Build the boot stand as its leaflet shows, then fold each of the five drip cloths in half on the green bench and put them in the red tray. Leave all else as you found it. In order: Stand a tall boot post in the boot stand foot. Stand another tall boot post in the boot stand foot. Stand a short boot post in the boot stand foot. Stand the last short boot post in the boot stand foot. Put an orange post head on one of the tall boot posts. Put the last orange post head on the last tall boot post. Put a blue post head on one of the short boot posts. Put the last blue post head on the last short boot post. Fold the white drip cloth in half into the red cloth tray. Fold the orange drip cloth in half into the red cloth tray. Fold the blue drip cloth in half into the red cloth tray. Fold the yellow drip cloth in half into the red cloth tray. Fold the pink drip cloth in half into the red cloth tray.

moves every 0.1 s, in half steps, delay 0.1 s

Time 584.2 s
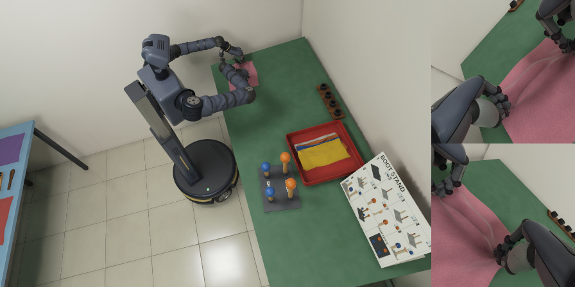C557 R475861584502600500595498532000t513536624i523545624m506549623r490543556l478542551e483803502 L469861628502600500400502509000t517456622i523448624m506447624r490457555l478458551e365813630

Lm500506497
hold
hold
R500496500 L501496498
R500492500 L501492498
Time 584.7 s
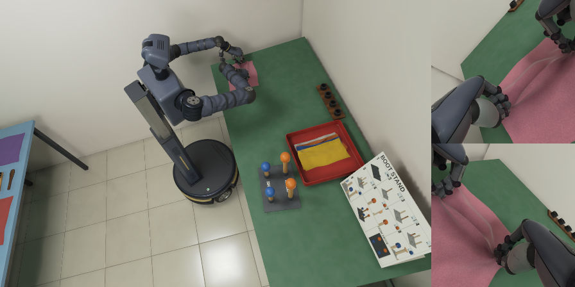C557 R475861584502600500595498532000t513536624i523545624m506549623r490543556l478542551e483803502 L469861628502600500400502509000t517455622i524448624m506448624r490457555l478458551e365813630

R502488501 L502486501501500498500
R503484499501500498500 L502484501
R503480499 L502478501501500498500
R504476500501498498500 L503474499501500496500
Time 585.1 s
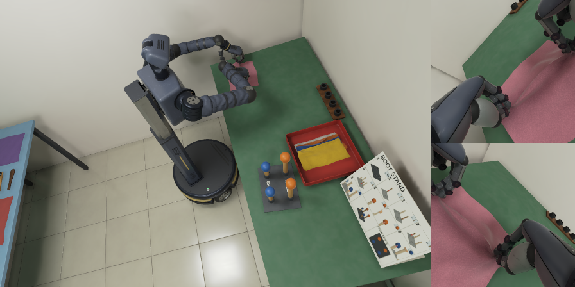C557 R475858584503600501595497532000t513536624i523545624m506549623r490543556l478542551e484802502 L469858628502600500400502509000t517455622i524448624m506448624r490457555l478458551e365813631

R504470500500498496500e507478503 L504470500
R504466500 L504468500500500496500
R506466502501500496500 L506464502500498496500
R506466500501500496500 L506466502501498496500
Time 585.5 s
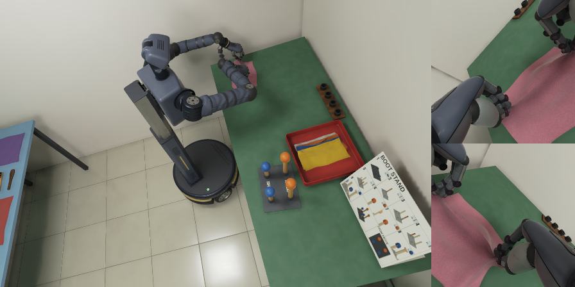C557 R476851584505600501594495533000t513536624i523545624m506549623r490543556l478542551e485798502 L470852628505600501401505508000t517455622i524448624m506448624r490457555l478458551e365811631

R508466501500498496500 L508466501501498496500
R513468500500498496500 L510468502501500496500
R516470502 L514468503500500496500
R518472503501498496500 L518470503500498496500
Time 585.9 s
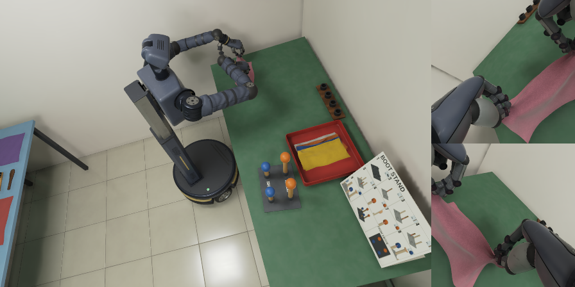C557 R479844584508600501594492534000t513536624i523545624m506549623r490543556l478542551e486795502 L472844629508600502401508508000t517455622i524448624m506448624r490457555l478458551e365809632

R523476502500498496500 L521474501501498496500
R526476504500498496500 L523478502501498496500
R528478504501498496500e508478495 L526478505502498494500
R528480504502498494500 L526480505
